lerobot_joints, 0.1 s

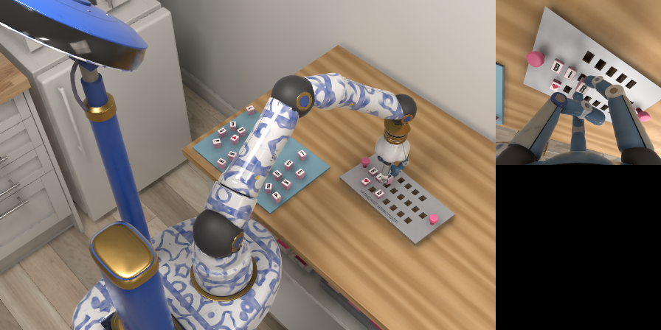R joints -15 52 -33 81 33 58 67, 606 -42 64, 0 4 -100, -6 -100 -4, 29, tips 0 29 102, 17 10 151, -17 9 151. Torso joints 581. Base. Camera -415 -717 1513, 40 50 -76, 75 -66 -5
{"j1.pos": -14.8, "j2.pos": 51.5, "j3.pos": -32.8, "j4.pos": 80.7, "j5.pos": 32.6, "j6.pos": 57.8, "j7.pos": 67.5, "grip.pos": 21, "thumb_x.pos": 0.0, "thumb_y.pos": 28.7, "thumb_z.pos": 102.2, "index_x.pos": 17.0, "index_y.pos": 10.1, "index_z.pos": 151.2, "middle_x.pos": -16.9, "middle_y.pos": 9.5, "middle_z.pos": 151.0, "t1.pos": 581.1, "forward.pos": 0.0, "left.pos": 0.0, "turn_left.pos": 0.0}

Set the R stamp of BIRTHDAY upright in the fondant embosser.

{"j1.pos": -14.4, "j2.pos": 51.6, "j3.pos": -32.2, "j4.pos": 81.3, "j5.pos": 33.2, "j6.pos": 56.9, "j7.pos": 66.7, "grip.pos": 10, "thumb_x.pos": 0.0, "thumb_y.pos": 28.2, "thumb_z.pos": 101.5, "index_x.pos": 9.2, "index_y.pos": 9.1, "index_z.pos": 148.9, "middle_x.pos": -9.2, "middle_y.pos": 8.7, "middle_z.pos": 148.8, "t1.pos": 581.1, "forward.pos": 0.1, "left.pos": 0.0, "turn_left.pos": 0.0}
